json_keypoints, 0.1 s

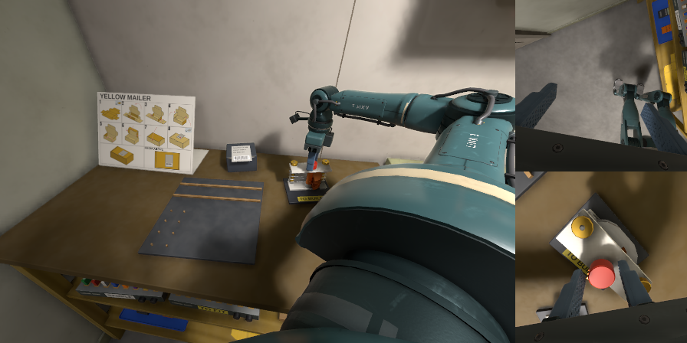R 323 -596 121, 0 0 -100, 26 -97 0, 44. L 402 420 359, 0 0 -100, 0 -100 0, 110. Base. Head -48 37. Camera 87 -65 501, 53 -59 -60, -74 -67 0
{"right": {"points": [323.2, -596.6, 241.2, 314.5, -565.4, 121.3, 331.3, -627.1, 121.1]}, "left": {"points": [402.4, 420.5, 478.8, 402.4, 355.5, 358.8, 402.4, 485.5, 358.8]}, "base": [0.0, 0.0, 0.000], "head": [-0.838, 0.645]}

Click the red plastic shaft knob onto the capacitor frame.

{"right": {"points": [323.3, -596.7, 250.2, 314.5, -565.4, 130.3, 331.3, -627.1, 130.0]}, "left": {"points": [402.4, 420.5, 478.6, 402.4, 355.5, 358.6, 402.4, 485.5, 358.6]}, "base": [-0.1, 0.0, 0.000]}
